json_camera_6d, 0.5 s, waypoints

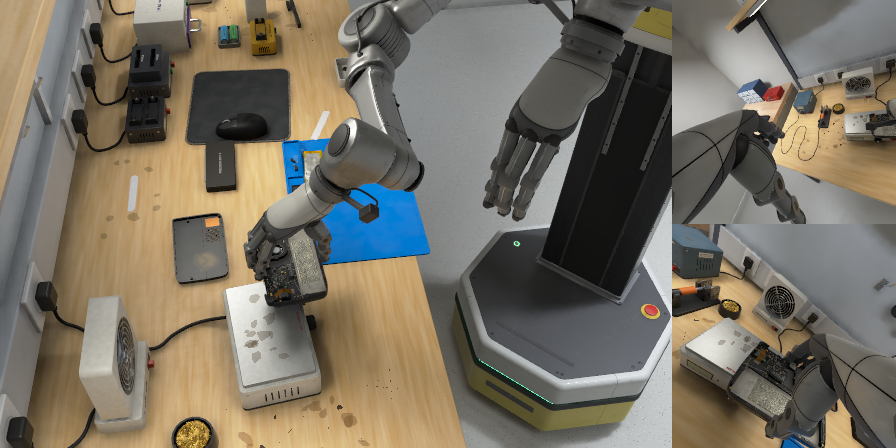R -66 62 1141, 2 68 74, -98 17 -13, 91, tips 11 3 134, 25 110 135, 7 110 136, -11 110 132. L 219 -62 830, 1 68 73, 61 -58 53, 104, tips 9 10 133, 25 -112 135, 6 -113 135, -11 -113 131. Camera 1001, -1 -68 -73
{"right": {"position": [-0.066, 0.062, 1.141], "rotation": [0.211, 0.716, -0.665, -0.977, 0.167, -0.130], "gripper": 0.091, "thumb": [0.011, 0.003, 0.134], "index": [0.025, 0.110, 0.135], "middle": [0.007, 0.110, 0.136], "ring": [-0.011, 0.110, 0.132]}, "left": {"position": [0.219, -0.062, 0.830], "rotation": [-0.790, -0.442, 0.425, 0.613, -0.583, 0.533], "gripper": 0.104, "thumb": [0.009, 0.010, 0.133], "index": [0.025, -0.112, 0.135], "middle": [0.006, -0.113, 0.135], "ring": [-0.011, -0.113, 0.131]}}

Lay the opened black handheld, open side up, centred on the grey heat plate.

{"right": {"position": [-0.096, 0.145, 1.098], "rotation": [0.244, 0.710, -0.661, -0.970, 0.180, -0.165], "gripper": 0.076, "thumb": [0.011, 0.032, 0.132], "index": [0.024, 0.094, 0.138], "middle": [0.007, 0.102, 0.136], "ring": [-0.011, 0.107, 0.132]}, "left": {"position": [0.219, -0.062, 0.830], "rotation": [-0.790, -0.443, 0.424, 0.613, -0.583, 0.533], "gripper": 0.104, "thumb": [0.009, 0.010, 0.133], "index": [0.025, -0.112, 0.135], "middle": [0.006, -0.113, 0.135], "ring": [-0.011, -0.113, 0.131]}}
